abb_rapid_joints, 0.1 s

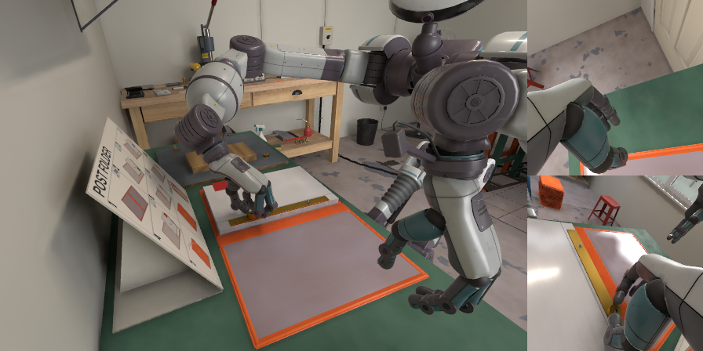R joints 137 30 -114 83 -39 64 98, 755 -29 28, 0 0 -100, -45 89 0, 8, tips 24 37 134, 28 74 136, 9 56 78. L joints 132 63 -90 110 85 -101 143, 705 335 109, 10 -43 -90, 7 -90 44, 41, tips 22 -28 153, 30 -88 154, 6 -89 154. Torso joints 286. Base. Camera 1020 470 434, -46 -76 -46, -84 54 -5
T_ROB_R: MoveAbsJ [137.5,30.2,-113.7,83.5,-39.2,63.5,98.2], vmax, fine, tool0;
T_ROB_R: g_MoveTo 7.9;
T_ROB_R: Set_thumb [24.4,36.6,133.6];
T_ROB_R: Set_index [28.4,73.8,136.0];
T_ROB_R: Set_middle [8.9,56.1,78.5];
T_ROB_L: MoveAbsJ [132.0,63.0,-89.6,110.1,85.2,-101.4,142.7], vmax, fine, tool0;
T_ROB_L: g_MoveTo 40.5;
T_ROB_L: Set_thumb [21.6,-27.6,153.1];
T_ROB_L: Set_index [29.8,-88.4,154.5];
T_ROB_L: Set_middle [6.3,-88.7,154.5];
Set_torso [286.3];
Set_base [0.0,0.0,0.0];

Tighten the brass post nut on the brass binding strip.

T_ROB_R: MoveAbsJ [136.6,29.3,-112.6,81.7,-39.3,67.2,93.4], vmax, fine, tool0;
T_ROB_R: g_MoveTo 9.1;
T_ROB_R: Set_thumb [24.2,35.7,133.6];
T_ROB_R: Set_index [28.5,74.8,136.0];
T_ROB_R: Set_middle [8.9,56.1,78.4];
T_ROB_L: MoveAbsJ [131.9,63.0,-89.6,110.0,85.2,-101.3,142.6], vmax, fine, tool0;
T_ROB_L: Set_thumb [21.5,-27.8,153.1];
T_ROB_L: Set_index [29.8,-88.4,154.4];
T_ROB_L: Set_middle [6.3,-88.5,154.4];
